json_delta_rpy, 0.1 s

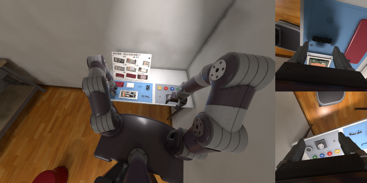R 328 -178 246, 0 0 -100, 0 100 0, 94. L 400 370 51, -1 -1 -100, 99 16 -1, 69. Base. Camera 7 18 894, 48 12 -87, 25 -97 0

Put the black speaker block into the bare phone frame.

{"left": {"position": {"x": -0.4, "y": 1.7, "z": -2.8}}}
